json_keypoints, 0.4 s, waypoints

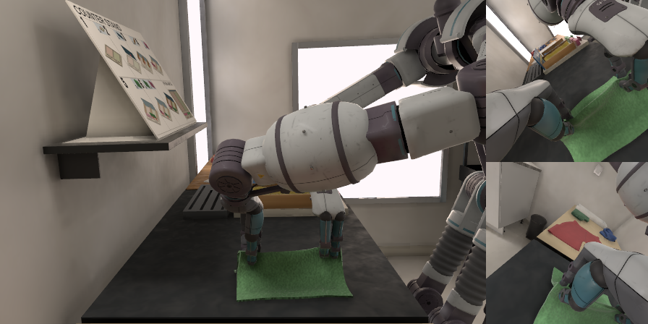R 471 384 74, 0 1 -100, 0 100 1, 1, tips 22 36 153, 31 57 153, 7 57 153. L 646 389 73, 1 0 -100, 1 100 0, 0, tips 22 -45 154, 30 -66 156, 6 -65 155. Base. Camera 597 1208 434, 7 -98 -18, -100 -7 -4
{"right": {"points": [470.8, 382.6, 194.0, 471.0, 373.6, 73.9, 471.1, 394.4, 74.1], "thumb": [22.1, 35.9, 152.7], "index": [30.7, 57.1, 153.1], "middle": [6.7, 56.9, 152.7]}, "left": {"points": [645.1, 389.9, 193.0, 646.1, 399.6, 73.0, 645.9, 379.2, 73.0], "thumb": [21.8, -44.8, 154.4], "index": [30.4, -66.0, 155.9], "middle": [5.8, -65.3, 154.7]}, "base": [0.0, 0.0, 0.000]}

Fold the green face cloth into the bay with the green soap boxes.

{"right": {"points": [471.2, 381.6, 215.0, 471.4, 373.1, 94.8, 471.5, 393.1, 95.1], "thumb": [23.0, 52.2, 148.3], "index": [29.3, 48.4, 149.2], "middle": [6.8, 54.6, 151.6]}, "left": {"points": [644.9, 386.1, 215.1, 645.9, 395.5, 95.0, 645.6, 375.5, 95.1], "thumb": [23.3, -67.1, 146.7], "index": [29.0, -48.8, 149.1], "middle": [6.3, -59.5, 152.0]}}
